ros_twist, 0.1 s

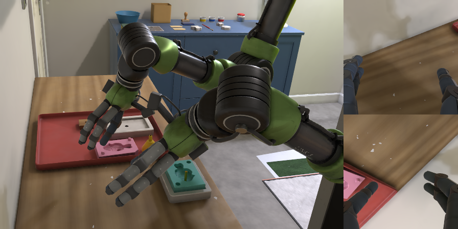R 609 -72 104, 52 23 -82, 40 79 47, 81, tips 0 -50 145, 12 48 146, -12 49 146. L 569 161 167, 74 -9 -67, -34 -91 -25, 126, tips 0 75 145, 12 -74 147, -12 -74 147. Base. Camera 649 675 532, -24 -87 -43, -97 24 6

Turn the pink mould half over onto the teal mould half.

right_twist: {linear: {x: -0.077, y: -0.078, z: -0.020}, angular: {x: -0.50, y: 0.61, z: 1.05}}
right_gripper: {position: 0.081}
right_thumb: {thumb_x: 0.000, thumb_y: 0.000, thumb_z: 0.000}
right_index: {index_x: 0.000, index_y: 0.000, index_z: 0.000}
right_middle: {middle_x: 0.000, middle_y: 0.000, middle_z: 0.000}
left_twist: {linear: {x: 0.000, y: 0.000, z: 0.000}, angular: {x: 0.00, y: 0.00, z: 0.00}}
left_gripper: {position: 0.126}
left_thumb: {thumb_x: 0.000, thumb_y: 0.000, thumb_z: 0.000}
left_index: {index_x: 0.000, index_y: 0.000, index_z: 0.000}
left_middle: {middle_x: 0.000, middle_y: 0.000, middle_z: 0.000}
cmd_vel: {linear: {x: 0.000, y: 0.000}, angular: {z: 0.00}}
